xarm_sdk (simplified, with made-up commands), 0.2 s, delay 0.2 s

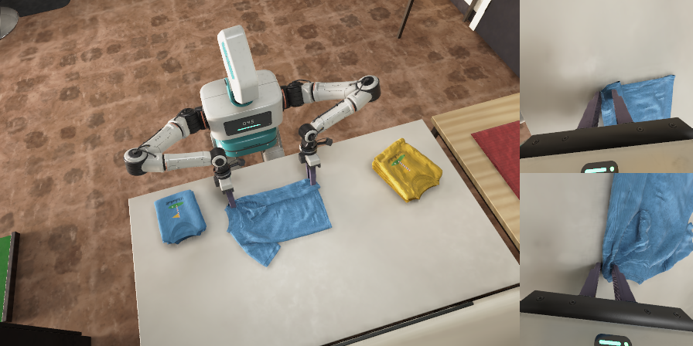R 380 -153 20, 33 0 -94, 94 1 33, 28. L 376 214 20, 33 1 -94, 94 2 33, 27. Base. Camera 1013 -99 1344, -49 7 -87, 26 96 -7
right.set_servo_cartesian([379.9, -153.3, 19.7, 160.6, 0.0, 90.6])
right.set_gripper_position(185)
left.set_servo_cartesian([375.9, 214.3, 19.7, 160.5, -0.1, 91.2])
left.set_gripper_position(180)
base.move(0.0, 0.0, 0.0)

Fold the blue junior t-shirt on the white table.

right.set_servo_cartesian([369.7, -153.7, 28.9, 163.4, 0.2, 90.6])
right.set_gripper_position(225)
left.set_servo_cartesian([363.3, 214.0, 26.4, 163.5, -0.3, 90.9])
left.set_gripper_position(225)
